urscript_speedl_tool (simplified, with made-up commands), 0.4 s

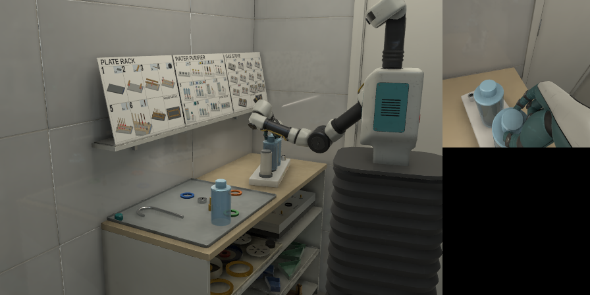R 247 446 2053, -17 86 48, 94 0 34, 22, tips 15 21 124, 16 71 125, 6 45 62, -10 43 56, -22 42 51. Base. Camera 654, 0 24 97, 100 0 0

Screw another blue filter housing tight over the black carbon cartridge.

speedl(in_tool([0.004, -0.002, 0.000, 0.56, -0.17, -1.06]), a=5)
rq_move(180)
set_thumb([0.001, -0.022, 0.002])
set_index([0.000, 0.019, 0.002])
set_middle([0.000, 0.000, 0.000])
set_ring([0.000, 0.000, 0.000])
set_little([0.000, 0.000, 0.000])
set_base([0.000, 0.000, 0.000])
